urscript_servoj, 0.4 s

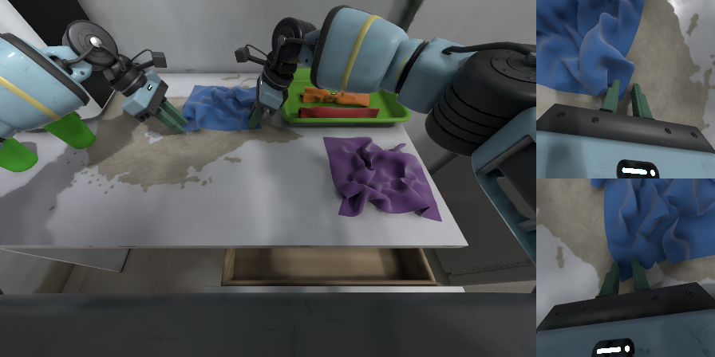R joints 129 7 -99 55 -63 65 -48, 653 42 142, -1 46 -89, 100 0 -1, 22. L joints 114 43 -71 75 -78 83 -59, 630 233 143, 0 -46 -89, -100 0 1, 22. Torso joints 238. Base. Head 0 57. Camera 234 0 495, 54 0 -84, 0 -100 0
servoj([2.2541, 0.1154, -1.7237, 0.9597, -1.1029, 1.1324, -0.8313]) # right
rq_move(205) # right
servoj([1.9883, 0.7448, -1.2386, 1.3118, -1.3653, 1.4533, -1.0374]) # left
rq_move(204) # left
set_torso([0.238])
set_base([0.000, 0.000, 0.0000])
set_head([-0.0019, 1.0011])

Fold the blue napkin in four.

servoj([1.9900, 0.7202, -1.2400, 1.2660, -1.3697, 1.4554, -1.0591]) # left
set_base([0.000, 0.000, -0.0001])
set_head([-0.0041, 0.9991])
